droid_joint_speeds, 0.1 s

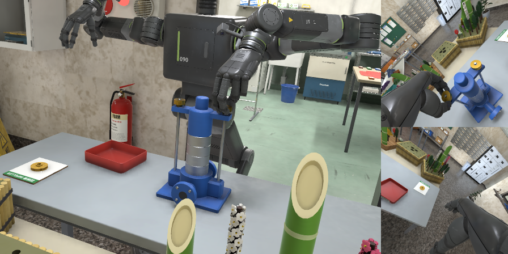R joints 116 96 -72 140 -86 91 -136, 291 -338 323, 0 0 -100, 100 0 0, 96, tips 15 -12 123, 21 106 124, 4 106 125, -13 107 122, -28 104 102. L joints 131 73 -120 119 79 -62 44, 454 308 252, 0 -1 -100, -99 11 0, 18, tips 14 -30 124, 24 -64 125, 6 -62 125, -10 -43 56, -22 -42 51. Torso joints 277. Base. Camera 1181 615 455, -83 -46 -31, -50 86 7

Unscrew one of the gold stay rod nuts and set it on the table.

[0.00, 0.00, 0.00, 0.00, 0.00, 0.00, 0.00, 0.00, 0.000, 0.000, 0.000, 0.000, 0.000, 0.000, 0.000, 0.000, 0.000, 0.000, 0.000, 0.000, 0.000, 0.000, 0.000, -0.14, -0.58, 0.10, 0.06, -0.38, -1.18, 2.27, 0.97, 0.000, 0.000, 0.000, 0.000, 0.000, 0.000, 0.000, 0.000, 0.000, 0.000, 0.000, 0.000, 0.000, 0.000, 0.000, -0.001, 0.000, 0.000, 0.00]
